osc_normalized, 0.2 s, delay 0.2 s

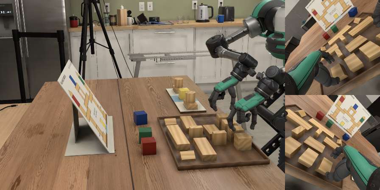R 376 107 91, 0 0 -100, 100 -5 0, 55, tips 15 11 125, 24 82 125, 7 82 125, -10 40 66, -21 39 59. L 377 335 89, 0 0 -100, -100 5 0, 56, tips 15 -11 124, 24 -82 126, 7 -82 125, -10 -40 66, -22 -39 60. Base. Camera 872 1543 580, -10 -96 -28, -99 11 -2

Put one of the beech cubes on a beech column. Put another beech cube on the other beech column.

[0.005, -0.001, -0.018, -0.007, 0.003, -0.003, -0.15, 0.000, 0.000, 0.000, 0.000, 0.000, 0.000, 0.000, 0.000, 0.000, 0.000, 0.000, 0.000, 0.000, 0.000, 0.000, 0.001, 0.003, -0.017, 0.000, 0.000, 0.000, -0.17, 0.000, 0.000, 0.000, 0.000, 0.000, 0.000, 0.000, 0.000, 0.000, 0.000, 0.000, 0.000, 0.000, 0.000, 0.000, 0.000, 0.000, 0.000]
